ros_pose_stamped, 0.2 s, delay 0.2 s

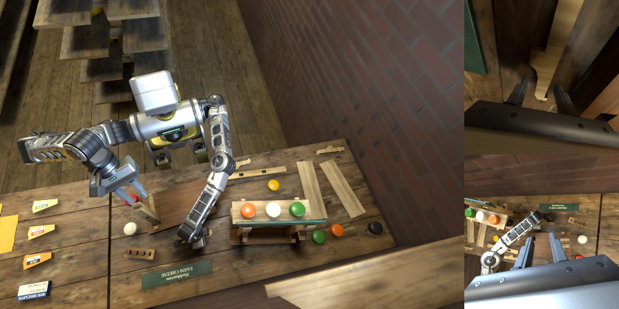R 423 -138 468, 44 20 -87, 16 -98 -15, 31. L 535 0 15, 3 25 -97, -99 13 0, 51. Base. Camera 673 37 1119, -40 18 -90, 35 94 4
right_pose: {position: {x: 0.4233, y: -0.1375, z: 0.4679}, orientation: {x: -0.966, y: -0.059, z: -0.233, w: 0.090}}
right_gripper: {position: 0.0310}
left_pose: {position: {x: 0.5349, y: 0.0001, z: 0.0155}, orientation: {x: -0.656, y: 0.744, z: 0.082, w: 0.094}}
left_gripper: {position: 0.0510}
base: {forward: 0.0000, left: 0.0000, turn_left: 0.000}

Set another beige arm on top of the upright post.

right_pose: {position: {x: 0.4233, y: -0.1376, z: 0.4681}, orientation: {x: -0.966, y: -0.059, z: -0.233, w: 0.090}}
left_pose: {position: {x: 0.5350, y: 0.0002, z: 0.0157}, orientation: {x: -0.656, y: 0.744, z: 0.082, w: 0.094}}
left_gripper: {position: 0.0000}
